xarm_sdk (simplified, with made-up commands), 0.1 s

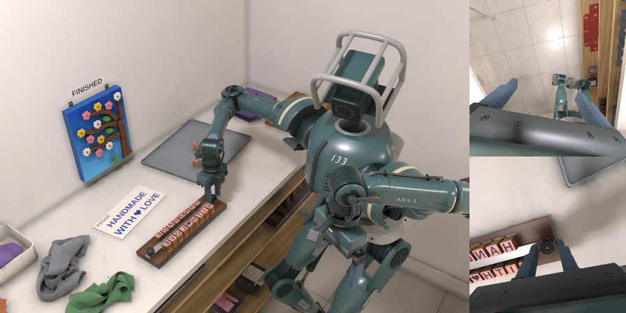R 343 -309 846, 0 0 -100, -93 -36 0, 36. L 369 348 1164, 0 0 -100, 0 -100 0, 110. Base. Camera 866 833 1927, -38 -71 -59, -88 48 -1
right.set_servo_cartesian([343.2, -309.2, 845.9, -180.0, 0.0, -68.8])
right.set_gripper_position(279)
left.set_servo_cartesian([369.3, 347.8, 1164.4, 179.9, 0.0, 0.0])
left.set_gripper_position(850)
base.move(0.0, 0.0, 0.0)

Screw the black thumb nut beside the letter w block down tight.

right.set_servo_cartesian([343.2, -309.2, 878.9, -180.0, -0.1, -68.8])
right.set_gripper_position(542)
left.set_servo_cartesian([369.2, 347.9, 1164.4, 179.9, 0.0, 0.0])
base.move(-0.1, 0.0, 0.0)
